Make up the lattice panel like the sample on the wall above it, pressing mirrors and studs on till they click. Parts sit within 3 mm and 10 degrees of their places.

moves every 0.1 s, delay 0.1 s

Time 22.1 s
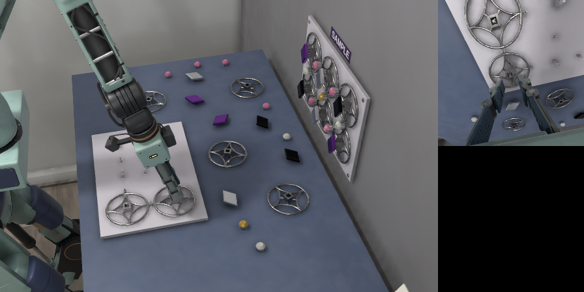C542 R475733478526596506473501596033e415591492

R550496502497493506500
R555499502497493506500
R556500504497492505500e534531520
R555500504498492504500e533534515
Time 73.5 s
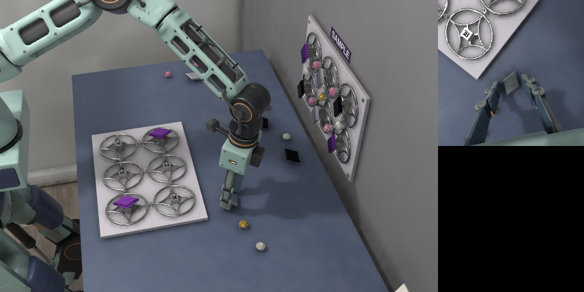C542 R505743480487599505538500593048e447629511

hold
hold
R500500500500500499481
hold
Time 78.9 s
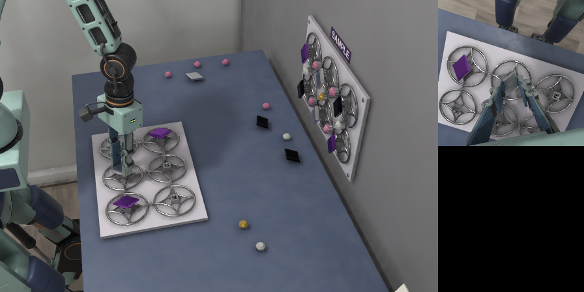C542 R438738500491599491429500570031e404591517

R500499500500500500510
hold
hold
hold
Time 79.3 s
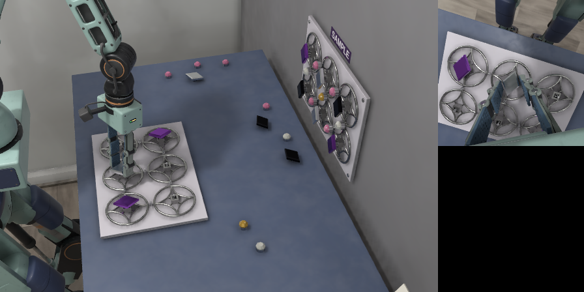C542 R438737500491599491429500570041e404591517

R500494500
R500484500
R503479510500502499507
R510480526500504499500
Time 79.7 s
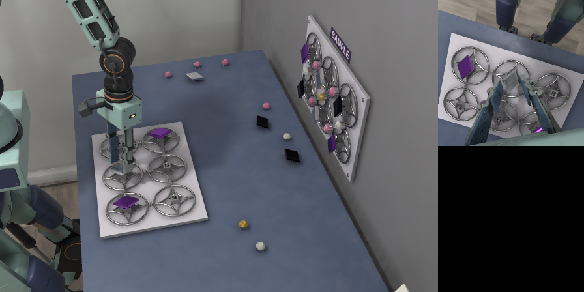C542 R438732502492599491430500571041e399588515

R516487542500506499500
R520494552501508499500
R521499556501508499500
R521501557501508498500
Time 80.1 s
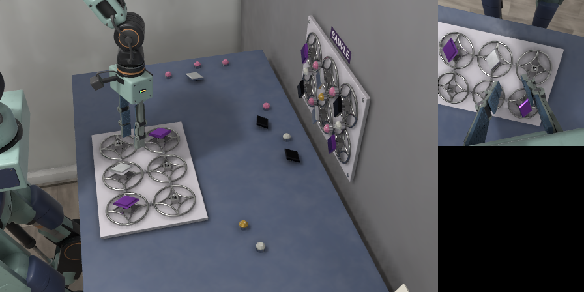C542 R446728523492599493437501578048e397590523

R521501556502508498500e502515528
R521500557502508498500
R521500556502508498500
R521501556502508498500
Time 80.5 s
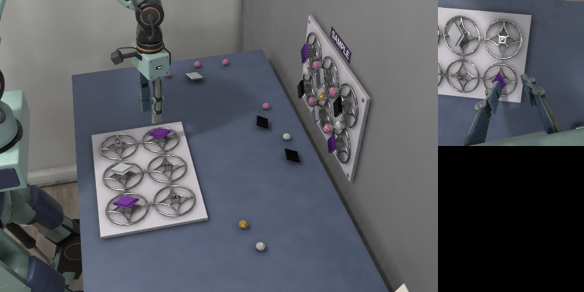C542 R455728547494600495447501585048e398598536

R521501555502508498500
R522501556502508498500
R521500556502508498500e505525526
R521500556502508498500
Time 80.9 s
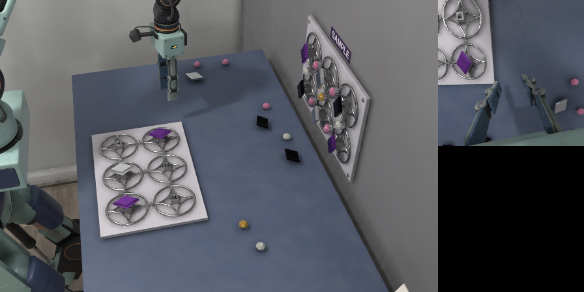C542 R464728572496600497458501591048e401608547

R521501556502508498500
R523501555502508498500
R522506556502508497500
R520515553502508497500
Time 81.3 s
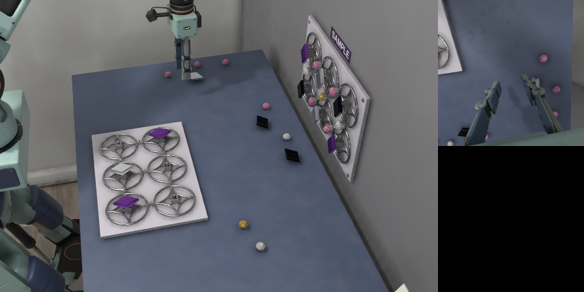C542 R474729596498600499469501595048e406623557

R515522541502507498500
R510524522502505499500
R505518507502503499500
hold
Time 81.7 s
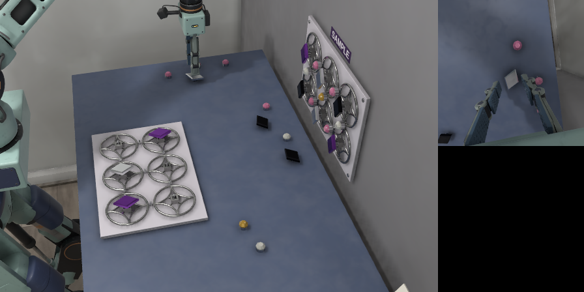C542 R478738607500600500477500597048e411636561

hold
R500500500
hold
hold
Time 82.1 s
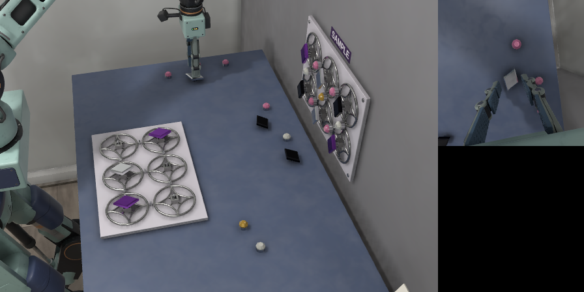C542 R478738607500600501477499597048e411635561

R500504500
R500508500
R500512499
R501513500
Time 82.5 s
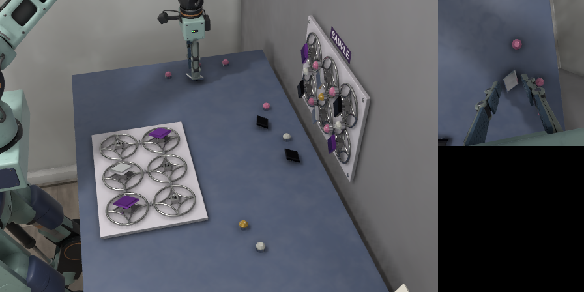C542 R478741607500600501477499597048e411637561

R501510500
R500506500
hold
hold
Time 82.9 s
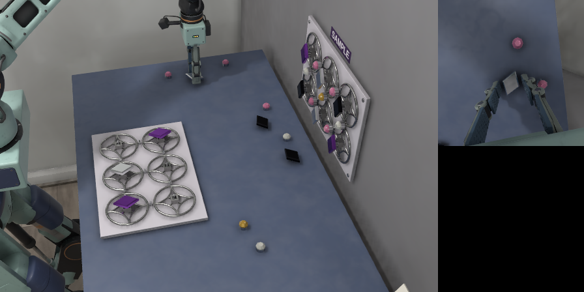C542 R478744607500600501477499597048e412638562

R500500500500500500481
hold
hold
hold
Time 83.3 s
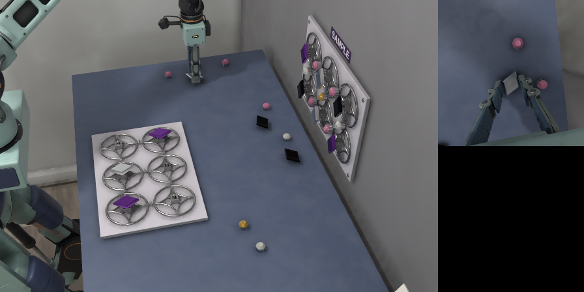C542 R478744607500600501477499597032e412638562

R500500500
hold
R500500500500500500496
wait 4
R500491500e495497501
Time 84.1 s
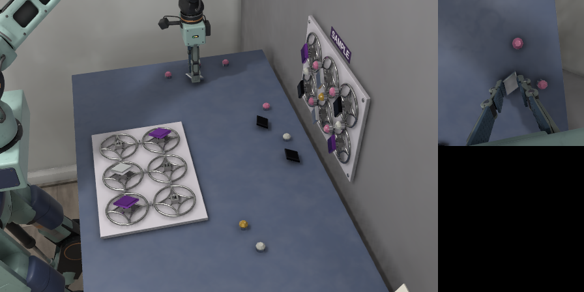C542 R478744607500600501477499597031e412638562

R500481499
R498468492500497500500
R498462481499494500500
R495468464500492500500
